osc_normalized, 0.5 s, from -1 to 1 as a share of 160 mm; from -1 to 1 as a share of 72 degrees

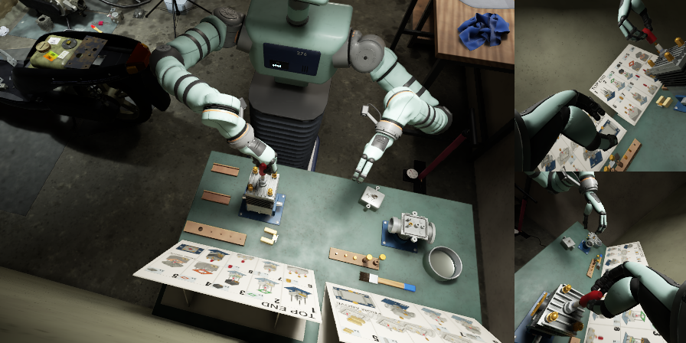R 568 11 279, 0 0 -100, 26 97 0, 12, tips 12 25 104, 20 49 105, 5 50 105. L 508 260 242, 41 -13 -90, -86 26 -43, 37, tips 12 -14 105, 17 -64 105, 4 -64 106. Base. Camera 933 93 969, -45 -12 -89, -24 97 -1

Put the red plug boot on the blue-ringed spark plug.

[-0.002, -0.001, -0.149, 0.008, 0.015, 0.000, 1.00, 0.000, 0.000, 0.000, 0.000, 0.000, 0.000, 0.000, 0.000, 0.000, 0.000, 0.000, 0.000, 0.000, 0.000, 0.000, 0.08, 0.000, 0.000, 0.000, 0.000, 0.000, 0.000, 0.000, 0.000, 0.000, 0.000, 0.000, 0.000]
